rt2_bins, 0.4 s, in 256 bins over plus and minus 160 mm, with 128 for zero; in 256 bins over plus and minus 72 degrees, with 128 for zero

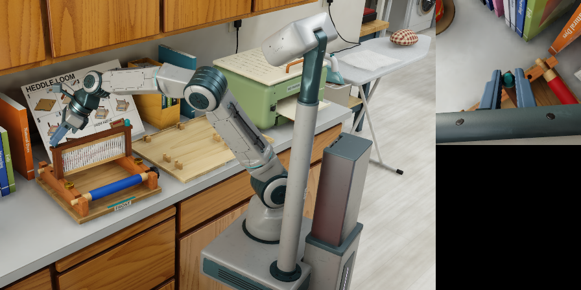R 657 299 211, 45 43 -79, 70 -72 0, 16. Base. Camera -546 1293 1017, 47 -75 -47, -83 -55 5

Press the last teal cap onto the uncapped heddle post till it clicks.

0 129 129 119 128 128 128 255 128 128 128
